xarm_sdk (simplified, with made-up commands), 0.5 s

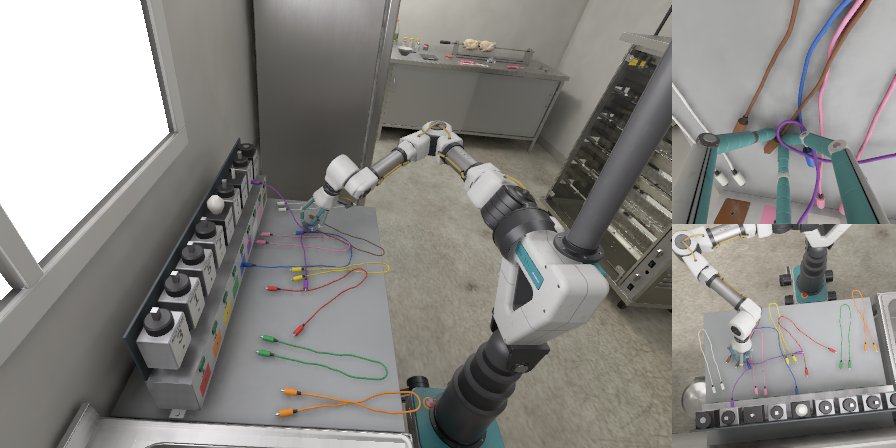R 582 -440 13, 33 -18 -92, 51 86 1, 7, tips 0 -20 200, 2 1 200, -7 3 202. Base. Camera 533 520 781, -4 -79 -61, -100 -2 9
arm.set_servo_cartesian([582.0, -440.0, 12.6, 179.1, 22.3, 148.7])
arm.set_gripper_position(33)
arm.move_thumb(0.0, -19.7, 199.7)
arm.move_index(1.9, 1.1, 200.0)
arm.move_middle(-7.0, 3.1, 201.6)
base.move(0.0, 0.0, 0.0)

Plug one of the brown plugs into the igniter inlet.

arm.set_servo_cartesian([580.9, -439.7, 9.0, 179.1, 22.0, 148.7])
arm.set_gripper_position(63)
arm.move_thumb(0.0, -6.8, 195.3)
arm.move_index(-14.2, -8.3, 192.6)
arm.move_middle(13.5, -7.7, 192.4)
base.move(-0.1, 0.0, 0.0)
